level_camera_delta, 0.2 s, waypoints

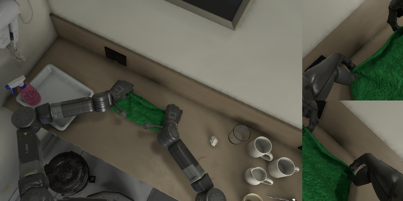R 166 1233 458, 8 95 30, 24 -31 92, 5, tips 15 36 124, 24 55 126, 8 57 125, -10 42 60, -22 41 55. L -33 1233 560, 19 95 24, -59 31 -74, 5, tips 16 -36 124, 24 -55 127, 8 -57 125, -10 -42 59, -21 -39 55. Camera 1258, 6 92 39, 100 -6 0

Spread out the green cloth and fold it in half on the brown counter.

R502498504501500500529t499487500i499516498m499513500r500499502l501499503 L502499503500500499529t499513500i500484499m499486500r500501503l500500502
